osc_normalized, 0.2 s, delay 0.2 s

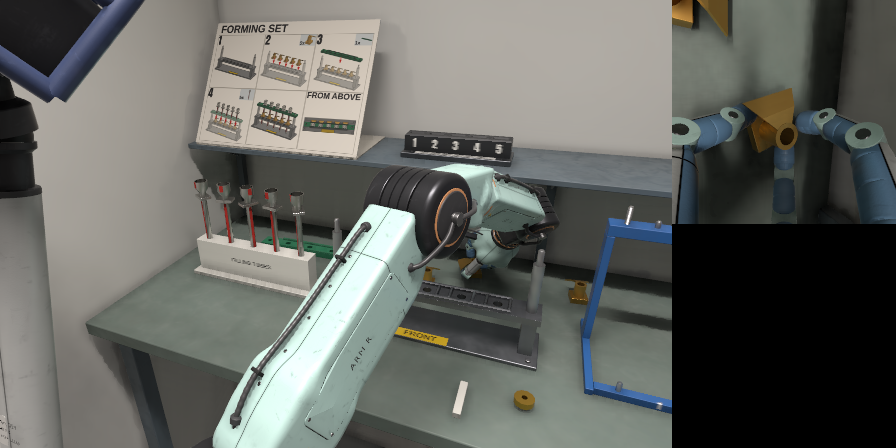R 702 -130 33, 54 38 -75, 83 -41 38, 31, tips 0 -34 147, 17 10 147, -15 9 147. Base. Camera -239 -214 558, 83 37 -42, 40 -92 -3

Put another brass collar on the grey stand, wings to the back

[0.000, 0.000, 0.000, 0.000, 0.000, 0.000, 0.71, 0.000, 0.034, -0.009, -0.020, -0.008, -0.015, 0.028, -0.015, -0.013, 0.000, 0.000, 0.000]
